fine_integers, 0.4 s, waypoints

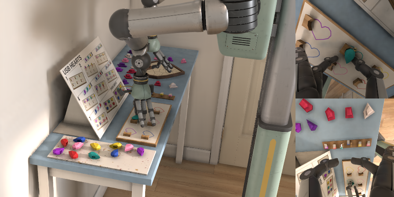R 431 -274 933, 0 0 -100, -100 0 0, 27, tips 0 -23 128, 23 101 131, 0 22 130, -23 101 131. L 399 9 835, -5 9 -99, 52 -85 -10, 33, tips 0 27 145, 23 -100 132, 0 -24 146, -23 -100 132. Base. Camera 77 1500 1669, 17 -88 -44, -97 -22 5
43130,-27450,93344,-22220,22179,54,2704,0,-2310,12842,2303,10075,13089,0,2164,13017,-2303,10082,13083,39859,935,83542,-29224,-8319,291,3308,0,2659,14474,2303,-9988,13161,0,-2419,14648,-2303,-9996,13154,0,0,0

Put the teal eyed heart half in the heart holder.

43128,-27450,93347,-22224,22184,42,2684,0,-2382,12826,2303,10292,12944,0,2193,13030,-2303,10290,12944,40161,1246,83568,-29218,-8300,296,3280,0,2621,14462,2303,-10258,12987,0,-2431,14642,-2303,-10308,12850,4,6,2
